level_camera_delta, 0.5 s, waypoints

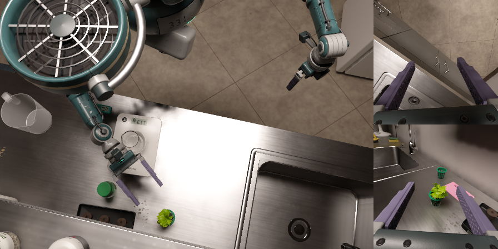R -129 973 25, 61 25 -75, -77 1 -63, 79. L 369 948 385, 0 100 0, 84 0 54, 80. Camera 1123, -1 97 24, 100 1 0

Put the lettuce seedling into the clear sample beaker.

R544559476526559511500 L500500500500500500500
